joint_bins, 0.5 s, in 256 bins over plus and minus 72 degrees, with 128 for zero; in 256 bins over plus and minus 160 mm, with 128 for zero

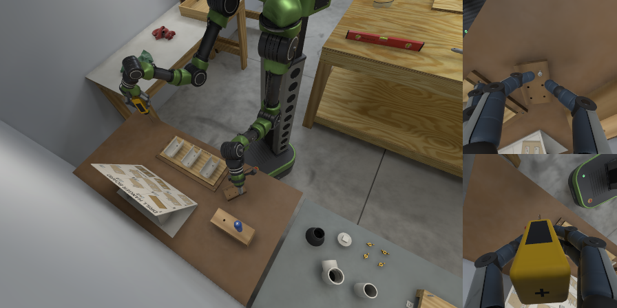R joints -12 37 97 -22 -99 -156, 664 -140 1093, -1 0 -100, -92 39 1, 35, tips 0 -26 144, 12 27 146, -12 27 146. L joints 27 1 118 -26 -88 -143, 431 454 918, 0 -1 -100, 33 94 -1, 52, tips 0 16 145, 12 -17 147, -12 -90 139. Torso joints 642. Base. Camera 565 839 1907, -16 -49 -86, -87 49 -11

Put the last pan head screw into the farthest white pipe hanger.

128 128 128 128 128 128 41 128 128 128 128 128 128 128 128 128 128 128 127 128 128 129 106 128 128 128 128 128 128 128 128 128 128 128 128 128
